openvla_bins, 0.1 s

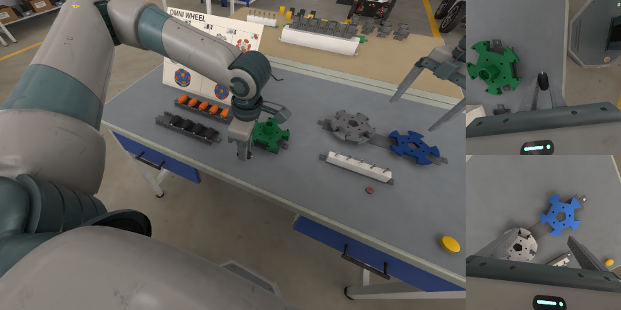R 551 -132 583, 0 60 80, 33 76 -57, 128. L 35 -8 581, 2 55 83, -35 79 -51, 25. Base. Camera 524, 0 -60 -80

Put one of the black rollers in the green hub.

128 128 128 128 128 128 255 143 118 127 136 111 105 0 128 128 128
